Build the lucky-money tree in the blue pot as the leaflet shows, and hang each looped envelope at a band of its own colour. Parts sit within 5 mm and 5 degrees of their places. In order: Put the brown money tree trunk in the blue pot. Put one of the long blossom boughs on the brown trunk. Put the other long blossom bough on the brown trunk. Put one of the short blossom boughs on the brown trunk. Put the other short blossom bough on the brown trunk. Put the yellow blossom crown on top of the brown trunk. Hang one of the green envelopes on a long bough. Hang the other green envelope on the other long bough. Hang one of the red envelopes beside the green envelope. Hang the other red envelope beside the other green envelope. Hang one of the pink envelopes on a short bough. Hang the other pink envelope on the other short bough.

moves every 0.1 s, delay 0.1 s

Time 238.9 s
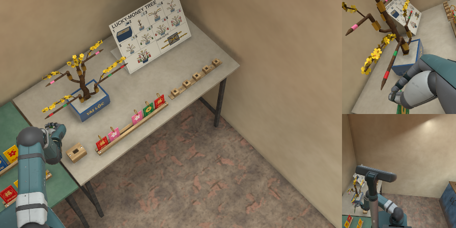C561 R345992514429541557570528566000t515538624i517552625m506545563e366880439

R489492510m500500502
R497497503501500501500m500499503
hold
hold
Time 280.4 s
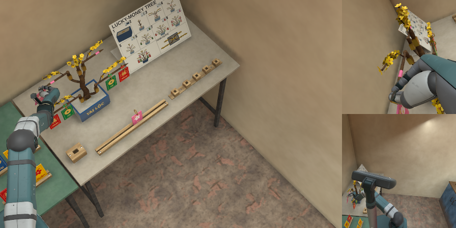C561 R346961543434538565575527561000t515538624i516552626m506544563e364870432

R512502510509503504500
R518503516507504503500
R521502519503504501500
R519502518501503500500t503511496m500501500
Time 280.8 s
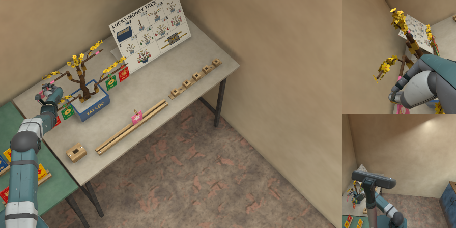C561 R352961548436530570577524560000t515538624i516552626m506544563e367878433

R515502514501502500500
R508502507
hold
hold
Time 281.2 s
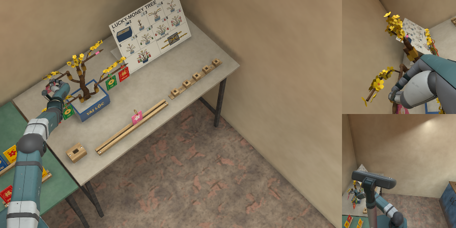C561 R357962553437530572578523558000t516539624i516552626m506545563e369882434

R501499500
hold
R501500500t501508498i501492497
Rt500503499i500497499
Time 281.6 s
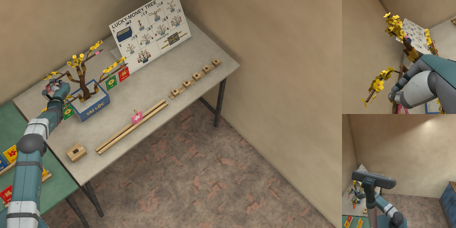C561 R357962553438530572578523558000t516539624i516552626m506545563e369882434

Rt500499500i500501500
R501499499t500497500i499503500
R502498498t500495500i499505500
R505496495500501500500t500483499i499520499m500498503
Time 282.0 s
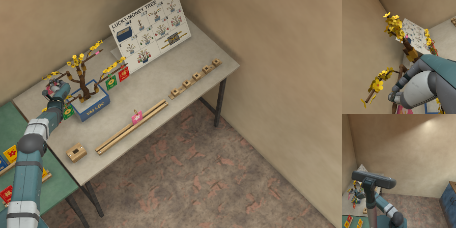C561 R357962553438530572578523558000t516536624i516554626m506545563e369881434

R508494492t500486500i499516499m500499504
R512490488500502500500t499491500m500500506
R514489486i500503500m500500506
R509492490500501500500m500500506
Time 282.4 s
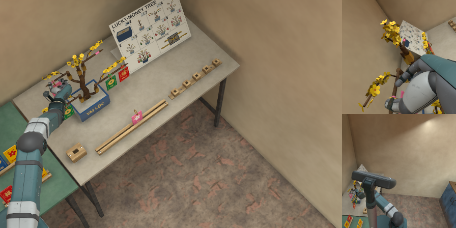C561 R362958548439530574580523556020t515523624i515571625m506544569e371874433

Rm500499504
Ri500499500m500499503
Rm500500502
hold
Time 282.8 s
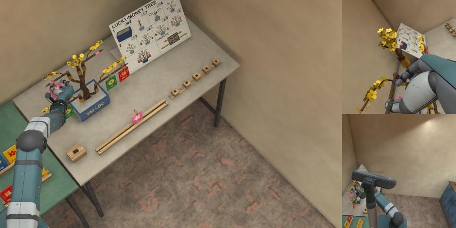C561 R363957547440530574580523556019t515523624i515571625m506543573e372872433

hold
hold
hold
R500499500
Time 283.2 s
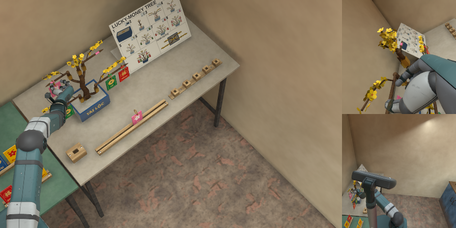C561 R363957547440530574580523556019t515523624i515571625m506544574e372872433

hold
hold
hold
R509511487499500497500t500499500i500501500
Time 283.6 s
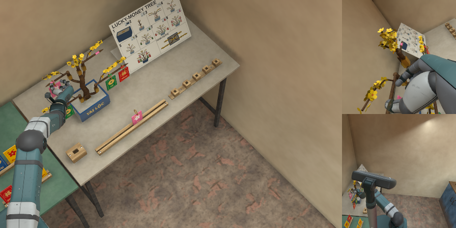C561 R363957547440530574580523556019t515523624i515571625m506544574e371872433

R518522474498500494500
R523528466498501493500
R524530463498501493500
R525532462497500492500
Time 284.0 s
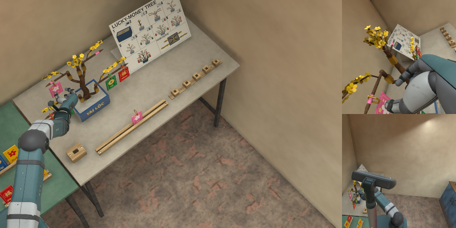C561 R370967536443537573582518555020t515522624i515571625m506544574e376872432

R525532463497500491500
R525532463497501492500
R525533462497501492500
R525533462496501492500
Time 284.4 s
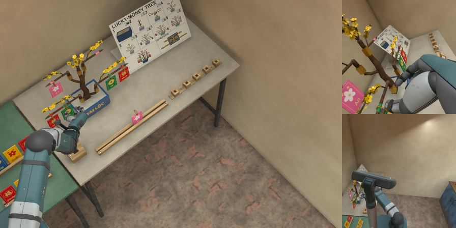C561 R381981519448547572584511553021t515522624i515571625m506544574e381875433

R525532463496501492500
R526532463496501493500
R525531464496502493500
R522528467497501493500
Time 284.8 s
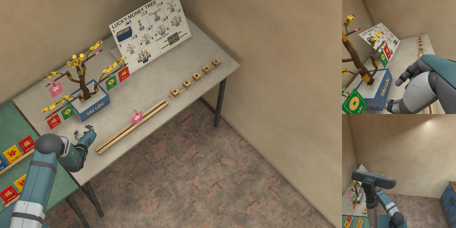C561 R391996502456557569586504551021t515522624i515571625m506544574e388882432

R518523473497501494500
R511513485
R504504495
hold
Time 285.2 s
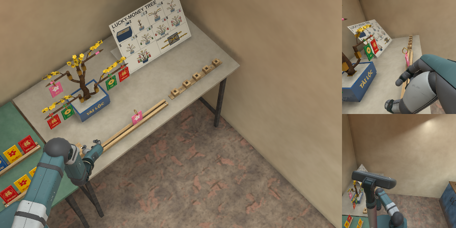C561 R397999493460562568586500550021t515522624i515571625m506544574e392886432

R500500500
R501500500 B501500501
B507500500
B518500499
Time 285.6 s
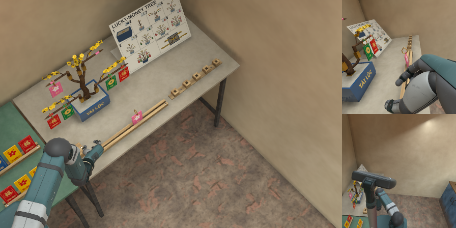C561 R398999493460562568586500550021t515522624i515571625m506544574e393886432

B531500498
B543500497
B552500496
B559500495
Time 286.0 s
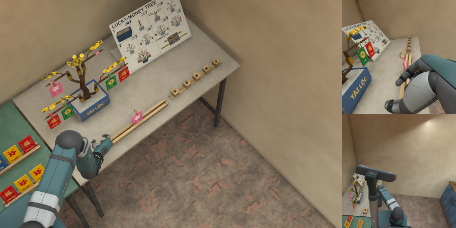C561 R412999504461562568587500550021t515522624i515571625m506544574e406886443

B563500495
B564499495
B562499495
B558500497
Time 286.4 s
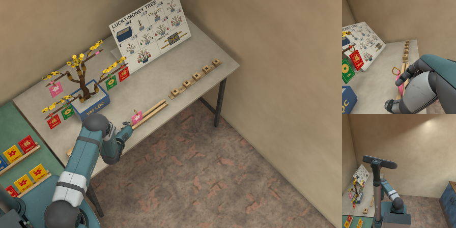C561 R436999521462562569588500548021t515522624i515571625m506544574e429886460

B551500498
B542500497
B530500497
B518500499
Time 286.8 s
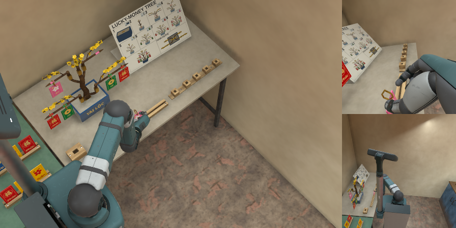C561 R451999533462562569588501548021t515522624i515571625m506544574e444886471

hold
hold
hold
hold
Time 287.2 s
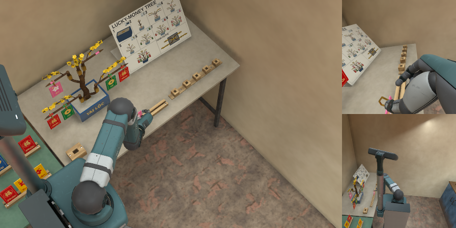C561 R452999534462562569588500548021t515522624i515571625m506544574e445886472

hold
R497506508500499500500t501505500i500496500
R493511514500498500500
R492512515500498500500t500505500i499496500
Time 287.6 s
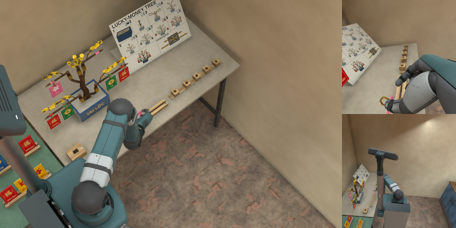C561 R451999537461562569587500549016t515525624i515569625m506544574e444889473

R494509512500498500500t500504500i500495500
R495507509t500504500i500495500
R496506507500499500500t500504500i500495500
R497504504t500504500i500495500
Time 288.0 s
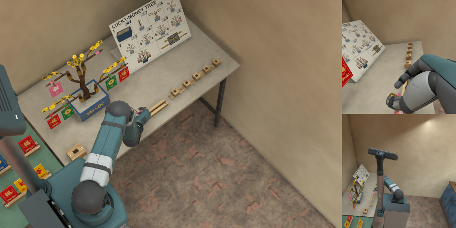C561 R448999541460562568586500551009t515530624i515564625m507544574e442893473

Rt499504500i500495500
Rt500504500i501495500
Rt500504500i501495500
Rt500504500i501495500
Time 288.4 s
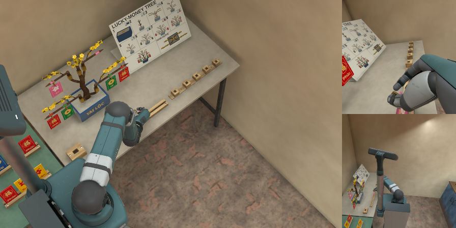C561 R448999542460562568586500551001t515535624i516557626m506544574e442894473

Rt500504500i501495500
Rt500504500i501495500
Rt500504500i500495500
Rt500501499i500498499
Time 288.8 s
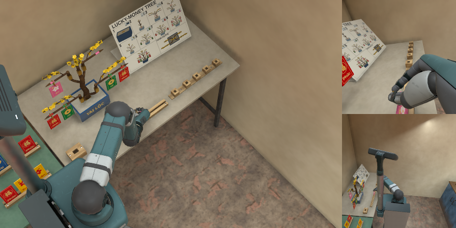C561 R448999542460562568586500551000t515538625i517554626m506544574e442894473

Rt500505498i500494497m500500499
Rt501509496i502492496m500500497
R500499500t501513496i501493497
R500497500i501494497m500500497
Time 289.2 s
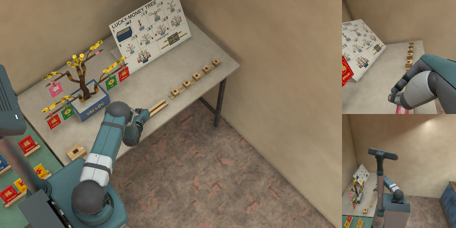C561 R448999542460562568586500551000t515536624i517550625m507544572e442893473

R500492500t502512496i501495497m500500497
R500488501i501495497m500500497
R501482506502500500500
R501478514504500500500i501495497m500500497
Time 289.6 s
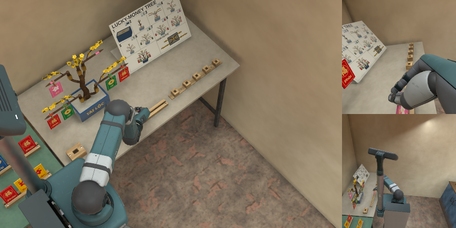C561 R448999543460561568586500551000t515537624i517550625m507544568e442889473

R501475527505499500500
R500472538507499500500
R500470544508499500500i501495497m500500497
R499468546507499500500
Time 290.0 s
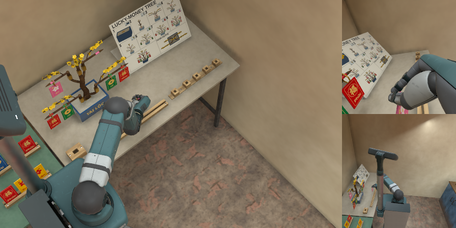C561 R449993558460554573586494551000t515537624i517550625m507544566e440886473

R499467547506499500500
R499467547506499501500m500501498
R499467546507499501500
R499467545507499501500
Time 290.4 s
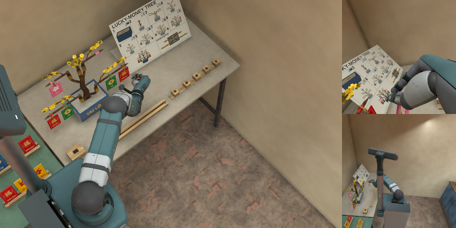C561 R449979578458547577585490552000t515537624i517550625m507545563e438886474

R499468546507499501500
R497469546507499502500
R489473545506499504500
R479478540504498507500
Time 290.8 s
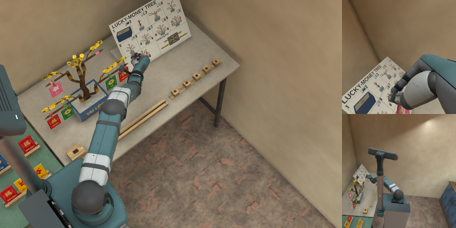C561 R446965599456538581584488552000t515537624i517550625m507545563e436894474

R465487525497497511500
R453494509490497513500
R451496500487497512500
R455497496486498510500
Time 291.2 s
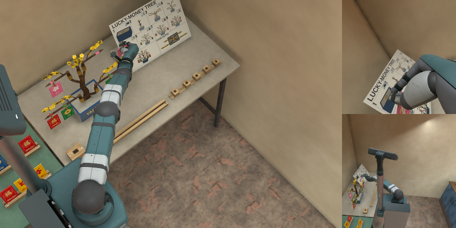C561 R428961605446538575583508556000t515537624i517550625m507545563e428895475

R464498495487498507500
R474498496490499505500
R486499497t503512496i500495497
hold
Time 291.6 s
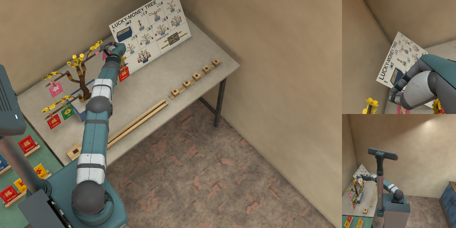C561 R417961604441543569580523555000t515537624i517550625m507545563e424889475

hold
R500499500499500500500
hold
hold
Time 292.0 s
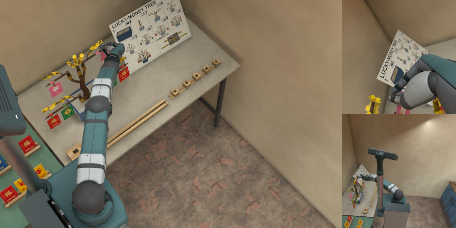C561 R417961604441543568580523555000t515537624i517550625m507545563e424888475

R496500496503499499500
R492500491506498499500
R488500486505498499500
R485500484503497499500t503512496i501496498
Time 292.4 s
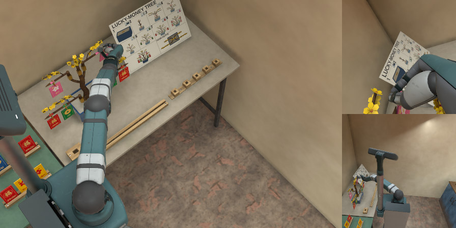C561 R413960600440540569579518558000t515537624i517550625m507545563e422885475

R483500484
R482502486500498500500
R485503490500498500500
R489502493
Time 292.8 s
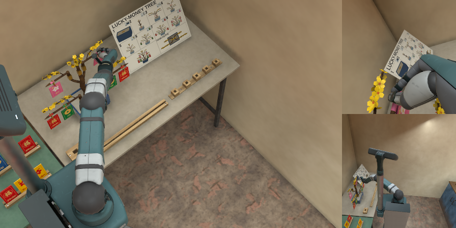C561 R407961595438540567577518561000t516537624i517550625m507545563e419880475

R494501496500499500500
hold
hold
hold
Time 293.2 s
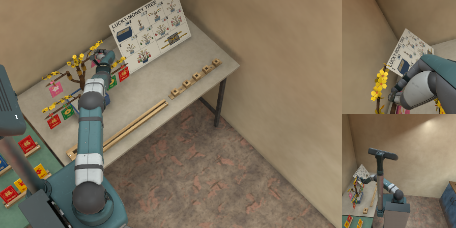C561 R405961594437540567577518561000t516537624i517550625m507545563e419879475

Rt502509497i500497498
R501499499t501503499i500499500
Rt500499500i500501500
R503497498t500497500i500503501
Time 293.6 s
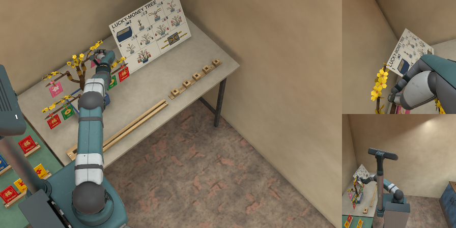C561 R405961594437540567577518561000t515535624i517551625m507545563e419879475

R511490490500502500500t500495500i499505501
R520481482500503501500t500484500i498523500m500499505
R526474476500504500500t500473499i498530500m500499506
R528472474500504500500i499527499m500500506
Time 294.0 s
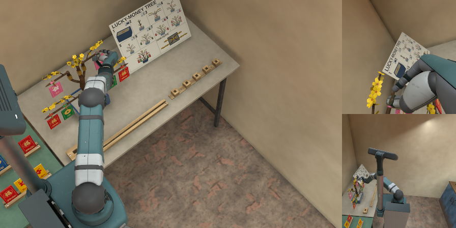C561 R413954587440540569579518558019t515521625i515567627m507544566e422866473

R528471473500504500500t500488500i500518499m500500503
R526474475500504500500m500500506
R516483484
Rt500501500
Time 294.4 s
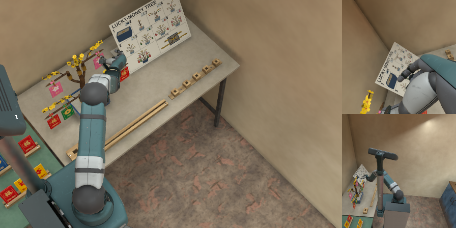C561 R423944577443539573582518554040t515509625i515584626m507544573e426852468

hold
hold
hold
hold
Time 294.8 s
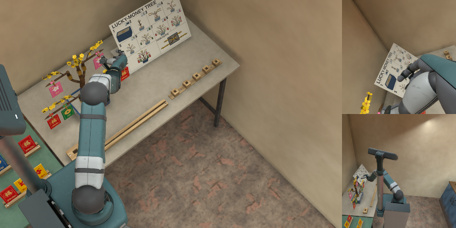C561 R422944577443540572582518554040t515509624i515585626m507544574e426852468

hold
hold
hold
hold
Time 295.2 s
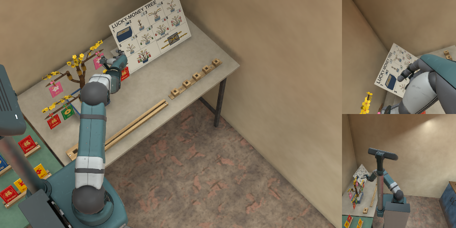C561 R422944577443540572582518554040t515509624i515585626m507544574e426852468

hold
hold
hold
hold
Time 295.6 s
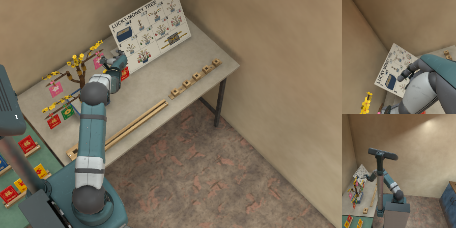C561 R422944577443540572582518554040t515509624i515585626m507544574e426852468

hold
hold
hold
hold
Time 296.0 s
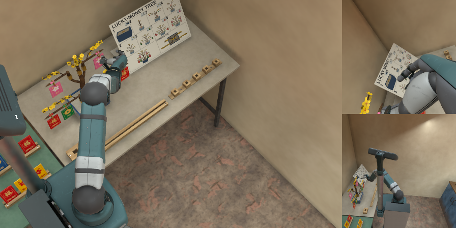C561 R422944577443540572582518554040t515509624i515585626m507544574e426852468

done
